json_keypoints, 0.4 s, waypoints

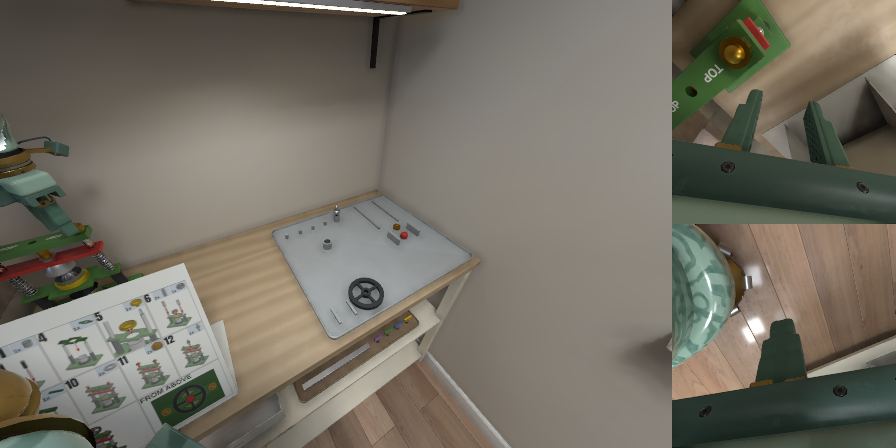R 150 -290 466, 20 -5 -98, 66 -73 17, 0. L 284 684 1130, -1 1 -100, 2 -100 -1, 40. Base. Head 20 38. Camera 134 29 1420, 74 27 -61, 34 -94 0
{"right": {"points": [126.5, -284.2, 583.4, 143.4, -282.4, 464.1, 156.6, -297.1, 467.5]}, "left": {"points": [285.4, 682.6, 1249.9, 284.8, 653.5, 1129.6, 283.5, 713.9, 1130.2]}, "base": [0.0, 0.0, 0.000], "head": [0.348, 0.662]}

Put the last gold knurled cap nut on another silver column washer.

{"right": {"points": [127.5, -283.9, 583.4, 144.2, -282.2, 464.1, 157.4, -296.9, 467.5]}, "left": {"points": [280.7, 675.0, 1242.6, 280.4, 643.9, 1122.8, 279.5, 704.3, 1122.4]}, "base": [0.0, 0.1, 0.000]}
